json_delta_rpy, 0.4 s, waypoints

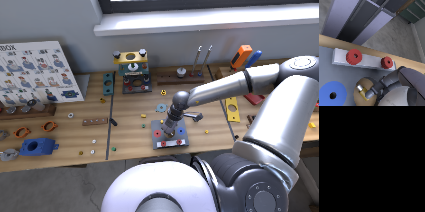R 281 -84 28, 17 -17 -97, -69 69 -24, 11, tips 13 22 105, 13 54 105, 5 37 63, -8 34 55. Base. Head -6 63. Camera 114 -8 614, 45 -4 -89, -10 -99 0

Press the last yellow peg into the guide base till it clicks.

{"arm": {"position": {"x": -0.7, "y": -0.1, "z": 6.4}, "rotation": {"roll": 0.1, "pitch": -0.1, "yaw": 0.0}, "thumb": {"thumb_x": -0.1, "thumb_y": 0.2, "thumb_z": 0.0}, "index": {"index_x": -0.3, "index_y": 2.7, "index_z": 0.6}, "middle": {"middle_x": -0.1, "middle_y": 0.1, "middle_z": -0.7}, "ring": {"ring_x": 0.0, "ring_y": -0.2, "ring_z": 0.3}}, "base": {"forward": 0.0, "left": -0.1, "turn_left": 0.0}, "head": {"pan": 0.1, "tilt": -0.2}}
